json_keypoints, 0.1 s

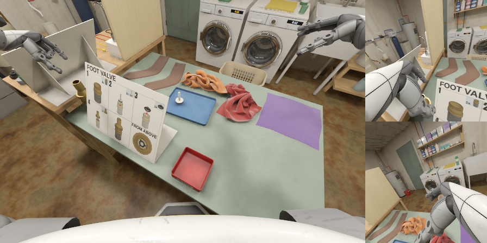R 578 -382 394, 42 73 -54, 88 -46 6, 104, tips 9 -10 133, 26 112 135, 7 113 135, -11 44 71. L 625 430 305, 13 -38 -91, -98 -21 -5, 41, tips 12 -11 134, 17 -90 136, 6 -47 80, -11 -44 71. Camera 128 -2 596, 59 -2 -80, -3 -100 0
{"right": {"points": [528.3, -469.1, 459.5, 523.8, -352.9, 390.9, 633.2, -410.3, 398.0], "thumb": [8.8, -10.1, 133.0], "index": [25.8, 112.2, 135.0], "middle": [6.5, 112.7, 135.4], "ring": [-11.2, 43.8, 71.3]}, "left": {"points": [609.6, 475.9, 414.4, 595.2, 423.6, 303.0, 654.9, 436.4, 306.1], "thumb": [12.1, -11.0, 134.0], "index": [16.7, -89.8, 135.7], "middle": [6.4, -46.7, 79.7], "ring": [-11.2, -43.8, 70.8]}}

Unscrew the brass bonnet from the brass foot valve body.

{"right": {"points": [528.2, -469.4, 459.3, 523.7, -353.1, 391.0, 633.1, -410.4, 398.1], "thumb": [8.8, -9.9, 133.1], "index": [25.9, 112.2, 134.9], "ring": [-11.8, 43.0, 71.6]}, "left": {"points": [648.5, 477.4, 379.9, 623.0, 450.7, 261.7, 683.9, 456.1, 263.1], "thumb": [12.1, -13.0, 134.0], "index": [16.7, -88.8, 135.7], "middle": [6.3, -47.6, 80.5], "ring": [-10.2, -43.7, 71.3]}}
